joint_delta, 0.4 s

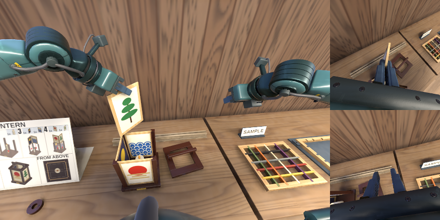R joints 115 77 -104 128 -115 67 56, 482 -309 355, 70 0 -72, 0 -100 -1, 28. L joints 108 48 -88 114 -93 59 28, 496 79 410, 51 -47 -72, -70 -72 -2, 4. Torso joints 447. Base. Camera 116 -10 609, 79 -9 -61, -11 -99 0

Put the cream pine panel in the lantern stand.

R500500500500500500500500 L569337475566349687994496 B500500500
